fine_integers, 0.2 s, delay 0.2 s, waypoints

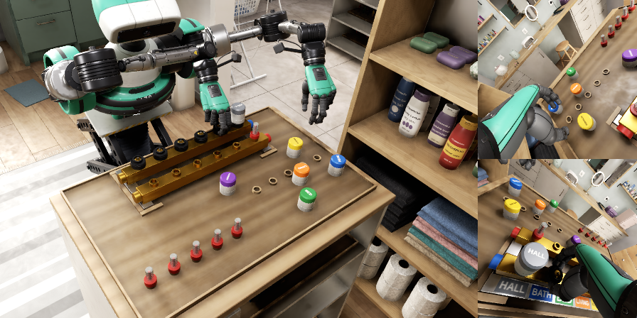R 398 119 941, 1 1 -100, 98 -21 0, 32, tips 14 24 124, 25 71 125, 6 72 125, -9 40 59, -21 40 54. L 575 307 1023, 0 -1 -100, -94 33 0, 47, tips 15 -16 124, 24 -78 125, 6 -78 125, -10 -40 66, -21 -39 59. Base. Camera 1216 -487 1707, -57 49 -66, 60 80 6
39817,11929,94108,-24467,-19676,-152,3233,1410,2407,12389,2460,7110,12522,631,7170,12513,-948,3999,5945,-2103,3977,5403,57473,30666,102267,18122,-25592,83,4737,1545,-1557,12423,2387,-7815,12542,627,-7773,12535,-955,-4030,6588,-2104,-3924,5950,0,0,0

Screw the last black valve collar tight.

39800,12033,94092,-28798,-12590,-57,1815,1480,2769,12329,2410,6934,12512,630,6931,12468,-953,4057,5771,-2099,4075,5236,57439,30595,102267,18076,-25629,88,4818,1574,-1547,12412,2391,-7857,12496,620,-7844,12547,-958,-4034,6572,-2078,-3926,5951,-41,-5,7
